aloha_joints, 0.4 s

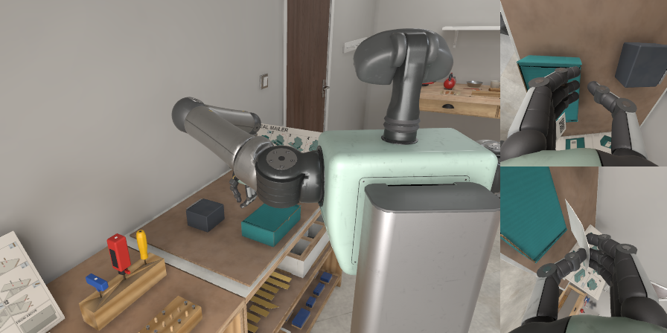R joints 80 6 -103 94 -20 -54 97, 619 201 1027, 76 45 -47, 26 45 86, 0, tips 0 -3 141, 23 12 146, 0 9 144, -23 11 147. L joints 111 47 -126 96 -71 5 15, 558 358 992, 6 11 -99, 52 84 12, 11, tips 0 15 145, 23 -14 147, 0 -14 147, -23 -14 147. Torso joints 803. Base. Camera -633 275 1654, 91 4 -40, 3 -100 -3
[1.946, 0.822, -2.195, 1.684, -1.242, 0.091, 0.262, 0.09, 0.000, 0.015, 0.145, 0.023, -0.014, 0.147, 0.000, -0.014, 0.147, -0.023, -0.014, 0.147, 1.397, 0.109, -1.800, 1.636, -0.342, -0.951, 1.698, 0.00, 0.000, -0.003, 0.141, 0.023, 0.012, 0.146, 0.000, 0.009, 0.144, -0.023, 0.011, 0.147, 0.803, 0.000, 0.000, 0.000]

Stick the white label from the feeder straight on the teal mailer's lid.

[1.946, 0.821, -2.194, 1.685, -1.243, 0.091, 0.263, 0.09, 0.000, 0.016, 0.145, 0.023, -0.014, 0.147, 0.000, -0.014, 0.147, -0.023, -0.014, 0.147, 1.365, 0.012, -1.797, 1.516, -0.318, -0.959, 1.695, 0.00, 0.000, 0.014, 0.130, 0.023, 0.011, 0.146, 0.000, -0.010, 0.133, -0.023, 0.011, 0.147, 0.803, 0.000, 0.000, 0.000]
